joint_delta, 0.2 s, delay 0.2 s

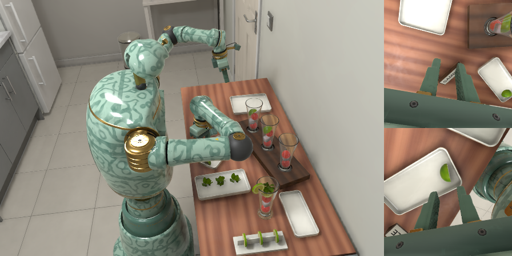R joints 98 8 -94 122 120 -106 21, 301 17 108, 0 0 -100, -80 -60 0, 29. L joints 122 69 -96 119 133 -113 -93, 448 319 242, 19 0 -98, -1 -100 0, 25. Torso joints 285. Base. Camera 228 -1043 1083, 2 77 -64, 99 -9 -8

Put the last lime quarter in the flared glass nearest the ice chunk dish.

R472491484488460514509500 L500499499500501499501500 B500500500
